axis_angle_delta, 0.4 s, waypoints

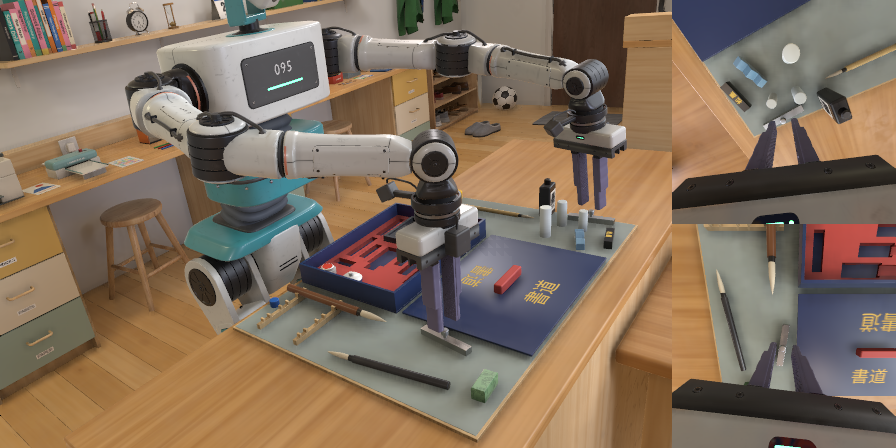R 601 -177 54, 0 0 -100, 15 99 0, 28. L 649 332 56, 4 14 -99, -96 28 0, 28. Base. Camera 1000 -792 554, -64 66 -41, 75 65 -14

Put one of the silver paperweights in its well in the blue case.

right position: 0.1 0.0 0.0; rotation: -0.22 -0.97 -0.14 0.2
left position: 0.0 -0.1 -2.2
base: 0.0 0.0 0.0
